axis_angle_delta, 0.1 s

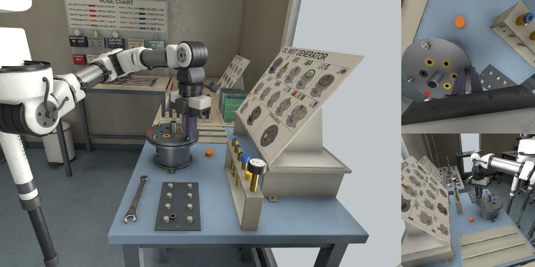R 627 14 965, 0 0 -100, 59 -81 0, 12. Camera 485 -579 1237, 26 88 -40, 96 -26 5

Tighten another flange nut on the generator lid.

position: 0.0 0.0 0.0; gripper: 2.7
